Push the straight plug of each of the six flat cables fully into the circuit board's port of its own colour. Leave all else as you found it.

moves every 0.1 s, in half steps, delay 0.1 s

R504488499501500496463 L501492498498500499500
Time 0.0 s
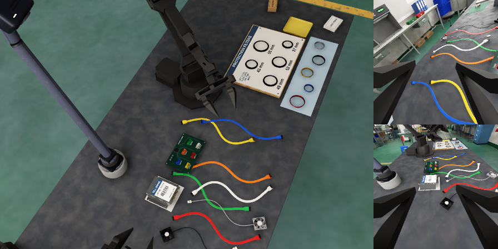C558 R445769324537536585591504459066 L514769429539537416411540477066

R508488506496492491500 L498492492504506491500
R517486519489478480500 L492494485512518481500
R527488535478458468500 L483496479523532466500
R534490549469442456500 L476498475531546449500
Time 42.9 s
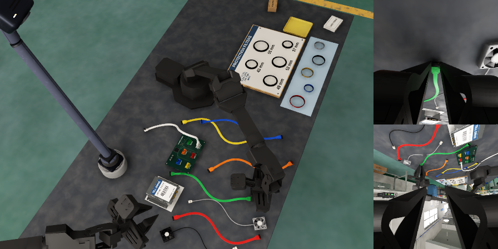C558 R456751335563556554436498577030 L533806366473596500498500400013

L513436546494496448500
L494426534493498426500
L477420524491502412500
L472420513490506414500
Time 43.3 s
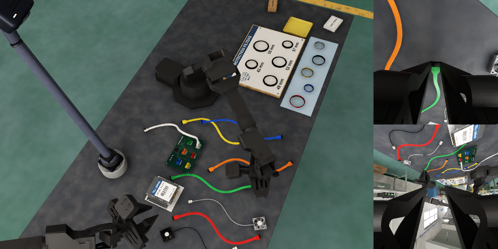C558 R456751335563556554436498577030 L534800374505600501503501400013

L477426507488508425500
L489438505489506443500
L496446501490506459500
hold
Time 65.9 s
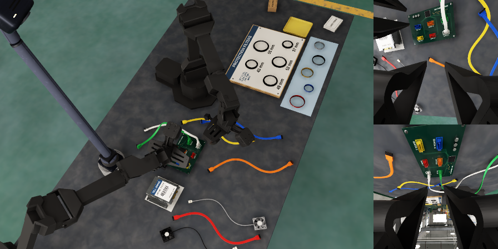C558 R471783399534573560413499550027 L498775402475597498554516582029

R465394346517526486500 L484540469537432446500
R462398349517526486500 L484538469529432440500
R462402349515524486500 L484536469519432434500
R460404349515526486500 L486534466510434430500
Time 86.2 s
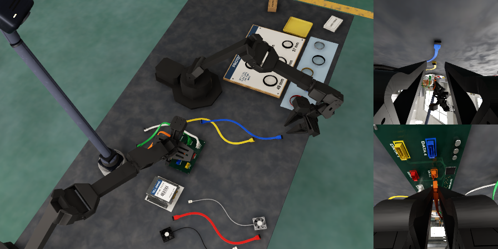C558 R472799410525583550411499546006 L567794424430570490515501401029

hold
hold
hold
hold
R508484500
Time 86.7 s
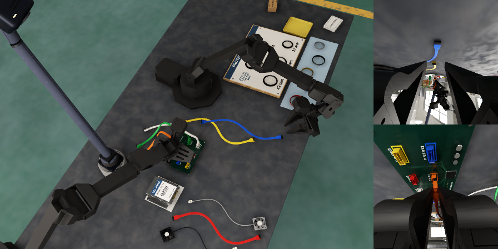C558 R472801410524583550411498546006 L567794424430570490515501401029

R512482499501502498500
R512480499
hold
hold
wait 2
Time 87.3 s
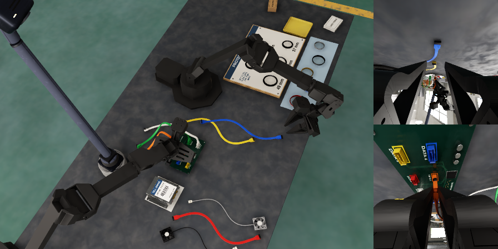C558 R472801410524584549411498546006 L567794424430570490515501401029

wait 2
R507464504504500493500
R506452509506498490500
R502468508504498493500
R499488506503498495500
R497502505500500498500
R494514499499500502500
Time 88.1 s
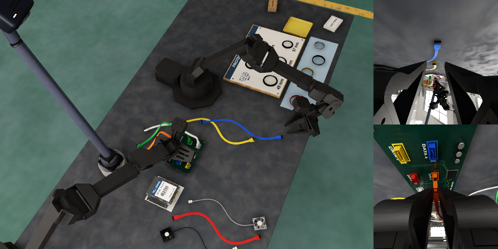C558 R473801410525583550411499546006 L567794424430570490515501401029

R489528496495500505500
R484546492494498508500
R478566487490498511500
R473584482487498513500
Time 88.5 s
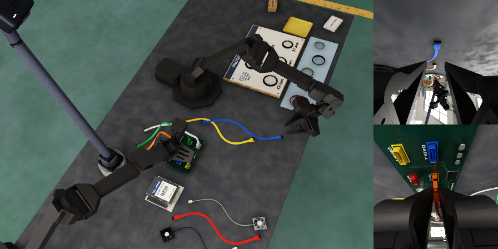C558 R473801410525583550411499546006 L567794424430570490515501401029

R470592478485498516500
R470596478
R473578480
R475560481489498513500
R475556483
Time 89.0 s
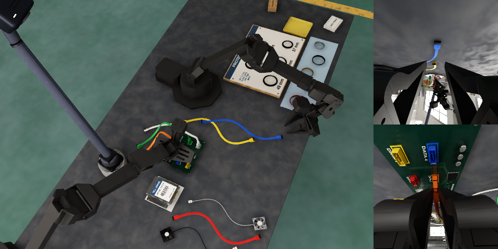C558 R473802410525583550411499546006 L567794424430570490515501401029

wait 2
R477564483483500514500
R477572483479498517500
R477576483476498518500
R475580481476498518500
R475584479476498518500
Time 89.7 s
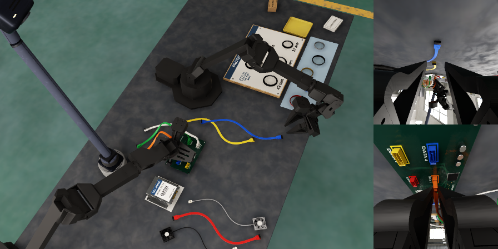C558 R473802410524585548411499546006 L567794424430570490515501401029

R473588480476498520500
R473588480478498520500
hold
hold
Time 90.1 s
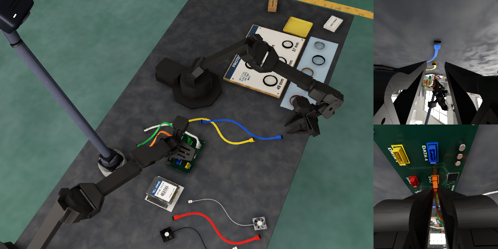C558 R473802410522587544411499546006 L567794424430570490515501401029

hold
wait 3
R483556488490500511500
R492522494495500503500
R500482500501500498500
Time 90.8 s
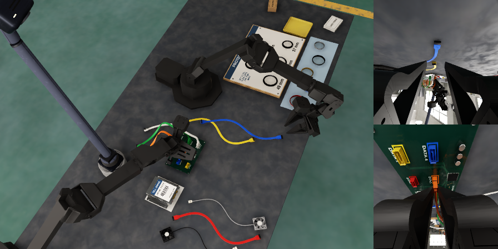C558 R473802410522587544411499546006 L567794424430570490515501401029

R506446507506500492500
R508434508508502492500
R510430508508502490500
R510428508
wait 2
R510428508510500491514 L498506499498502499500
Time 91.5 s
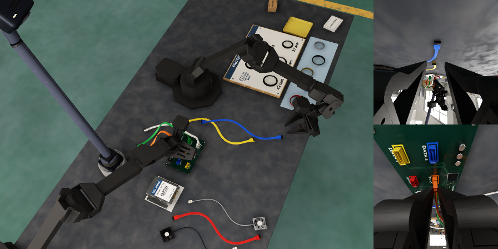C558 R473802410522587543411500546006 L567794424430570490515501401029

L492524500500502500500
L485542499500504500500
L483552496500504500500
L484548494
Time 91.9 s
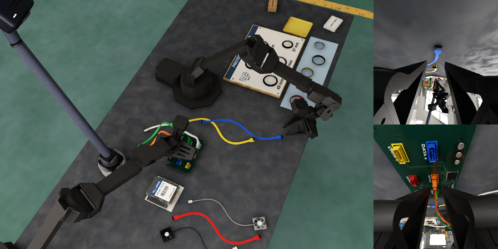C558 R473802410522587544411499546020 L566799424429570491514501401029

R510432506 L486538493
R506430499506500492500 L491524496
R500426490 L495514497
R494412483504500493500
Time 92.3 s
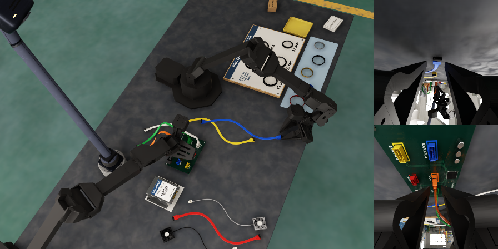C558 R472801410522587544411499546020 L564805424429570491513501401029

R493394477
R493378477
R492368473
R489362472
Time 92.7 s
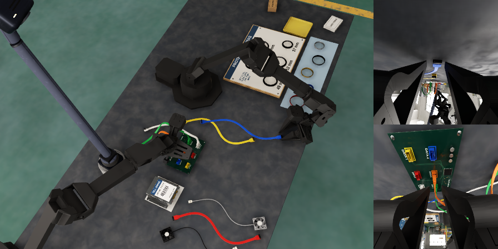C558 R470791406522587544411500545020 L564806424429570491513501401029

R489360472
R492362475
R493370481506502492500
R497384488
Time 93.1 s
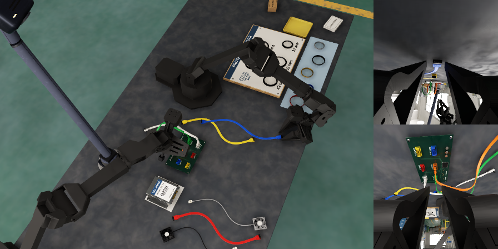C558 R468779402521588543411499545020 L564806424429570491513501401029

R500396492
R501414496508500490500
hold
hold
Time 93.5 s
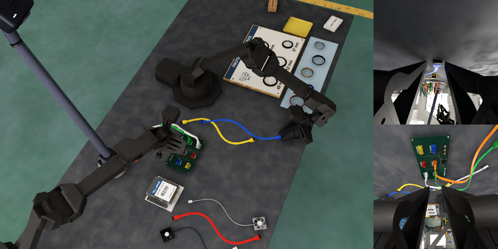C558 R467774401522588543411499545020 L564806424429570491513501401029

hold
L495498495
L490502494498502500494
L490502492
hold
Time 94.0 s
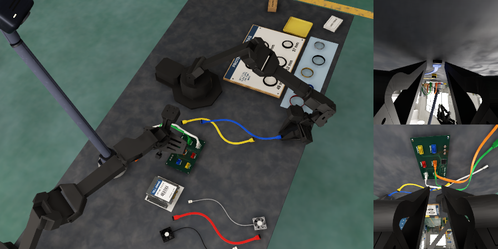C558 R467773401522588543411499545020 L563806424429570490514500401025

hold
L490502494502502500475
hold
hold
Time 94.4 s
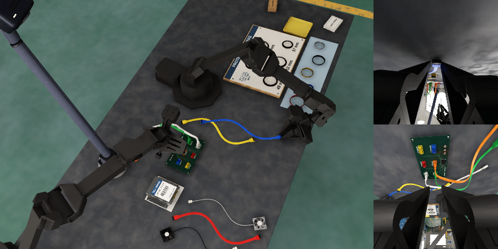C558 R467773401522588543411499545020 L563806424429570490514500401013

hold
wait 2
L493478496501502494500
L491454496501502487500
L484434494503502469500
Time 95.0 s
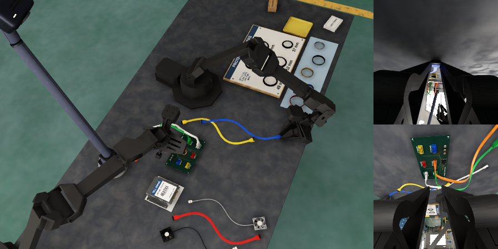C558 R467773401522588543411500545020 L563806424429570491514501401013

L481416490504500448500
L477414491506500422500
L473424492507500408500
L474436494505500408500
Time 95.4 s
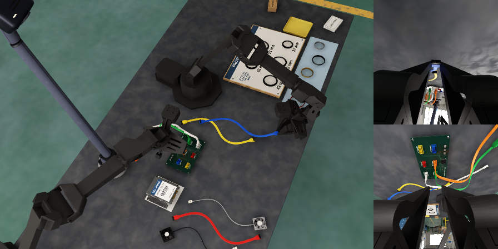C558 R467773401522588543411500545020 L558797423456589495515502401013

L478444495502502421500
L485456499498502441500
L494464501496502458500
L498472500496502474500
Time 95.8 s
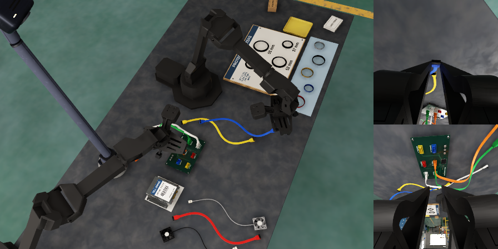C558 R467773401522587543411500545020 L555792423489599498514499401013

hold
hold
hold
hold
L492454502486486495500
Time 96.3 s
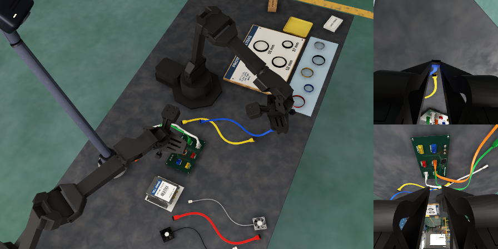C558 R467773401522587543411500545020 L555791423493600498514499401013

R505438497510502491500 L480426509478472495500
R508432490518510500500 L461388517464452494500
R512420481531520511500 L449362527453440495500
R520404464549534523500 L438348535448432496500
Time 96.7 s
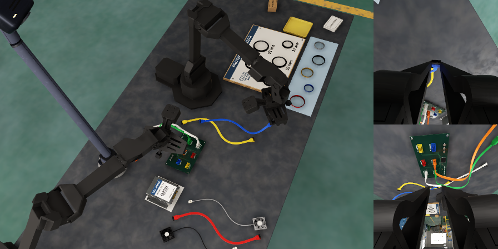C558 R467771401520586547413494548020 L549779426496598483535485407013

R530388452561544533500 L434346540448430496500
R536370444570550537500 L432350541448430498500
R536362444573552540500 L431354537448432498500
R533360447575550540500 L427356532449434500500
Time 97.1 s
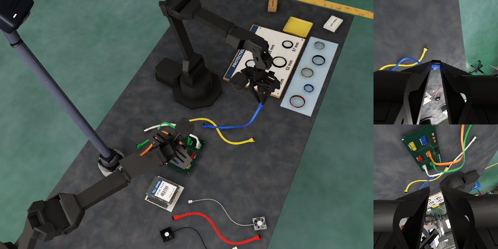C558 R473760393517572568433458562020 L539756432510590457567462436013

R527360450575550540500 L424360524451436503500
R527362450575550540500 L421368506455444511500
R531362447575550540500 L422378482459452518500
R530364446575550540500 L427396445468466530500
